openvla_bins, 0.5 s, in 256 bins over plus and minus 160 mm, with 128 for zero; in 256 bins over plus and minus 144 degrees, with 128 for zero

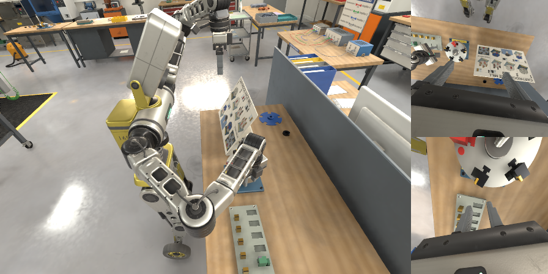R 174 175 763, 7 73 68, 87 -38 31, 33. L 56 -280 740, 7 74 67, 4 -67 74, 110. Base. Camera 1688, -7 -74 -67

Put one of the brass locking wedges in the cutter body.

92 214 126 130 143 142 76 128 128 128 128 128 128 255 128 128 128
